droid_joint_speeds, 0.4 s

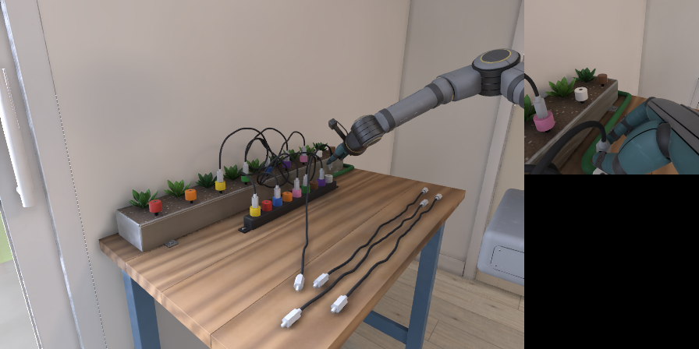R joints 47 67 65 104 -130 74 172, 614 -70 98, 70 6 -71, 9 -100 0, 3, tips 13 29 104, 14 52 105, 6 38 53. Torso joints 546. Base. Camera 128 773 354, 65 -70 -30, -73 -68 -1

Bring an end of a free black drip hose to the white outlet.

[-0.01, 0.00, -0.01, -0.01, -0.01, 0.00, 0.01, 1.00, 0.000, 0.000, 0.000, 0.000, 0.000, 0.000, 0.000, 0.000, 0.000, 0.000, 0.000, 0.000, 0.000]
